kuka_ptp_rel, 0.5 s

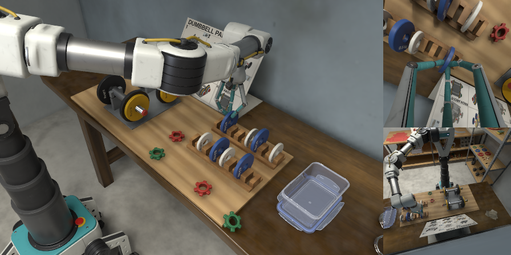R joints 77 48 -89 60 -94 78 103, 634 -366 104, 0 0 -100, 1 100 0, 5, tips 0 -14 199, 5 5 197, -5 5 198. Torso joints 404. Base. Camera -70 -881 797, 53 53 -66, 71 -71 0

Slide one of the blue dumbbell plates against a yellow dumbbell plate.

PTP_REL {A1 3.04, A2 0.24, A3 -1.74, A4 5.97, A5 0.48, A6 1.73, A7 5.75}
GRIP(11.0)
SET_index({index_x 1.2, index_y -0.8, index_z 0.3})
SET_middle({middle_x -2.1, middle_y -1.0, middle_z 0.2})
